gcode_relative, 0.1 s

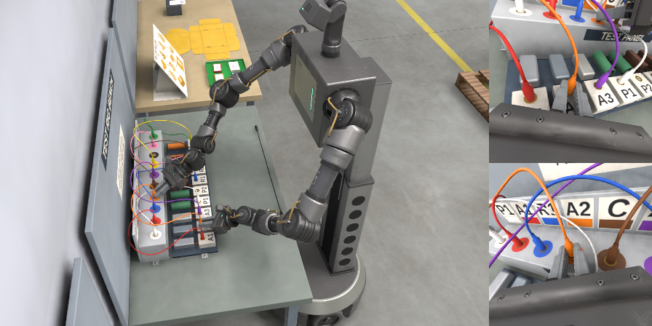R 728 -39 118, 85 31 -43, 34 -94 0, 12. L 564 113 60, 79 -42 -45, -47 -88 0, 12. Base. Camera 655 1317 1494, -16 -71 -68, -97 23 -2

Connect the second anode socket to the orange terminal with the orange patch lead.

T1 G91 G1 X0.0 Y0.0 Z0.0 A0.0 B0.0 C0.0 S26.2
T2 G91 G1 X0.0 Y0.0 Z0.0 A-0.2 B-0.1 C-0.1 S26.1
